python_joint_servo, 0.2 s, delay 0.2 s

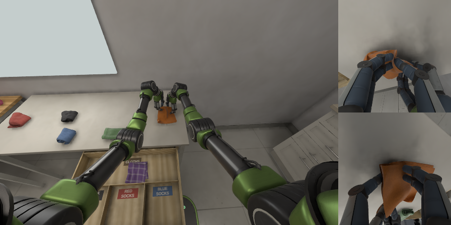R joints -10 53 40 22 -66 160, 751 -44 824, -22 12 -97, -85 -51 13, 33, tips 0 -25 145, 12 25 146, -12 25 147. L joints -11 47 57 21 -72 160, 743 30 866, -13 -11 -99, 83 -56 -5, 0, tips 0 7 147, 12 -10 147, -12 -8 148. Torso joints 528. Base. Head -3 49. Camera 114 -4 1531, 66 -3 -75, -5 -100 0
right.servo_j([-0.172, 0.923, 0.697, 0.389, -1.150, 2.788])
right.gripper.move(0.033)
right.move_thumb(0.000, -0.025, 0.145)
right.move_index(0.012, 0.025, 0.146)
right.move_middle(-0.012, 0.025, 0.147)
left.servo_j([-0.200, 0.824, 1.001, 0.372, -1.264, 2.794])
left.gripper.move(0.000)
left.move_thumb(0.000, 0.007, 0.147)
left.move_index(0.012, -0.010, 0.147)
left.move_middle(-0.012, -0.008, 0.148)
torso.move(0.528)
base.move(0.000, 0.000, 0.000)
head.move(-0.049, 0.849)

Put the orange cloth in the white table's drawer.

right.servo_j([-0.173, 0.882, 0.774, 0.392, -1.141, 2.791])
right.gripper.move(0.018)
right.move_thumb(0.000, -0.017, 0.145)
right.move_index(0.012, 0.017, 0.146)
right.move_middle(-0.012, 0.017, 0.147)
left.move_thumb(0.000, -0.009, 0.139)
left.move_index(0.012, 0.001, 0.142)
left.move_middle(-0.012, 0.005, 0.142)
head.move(-0.051, 0.851)
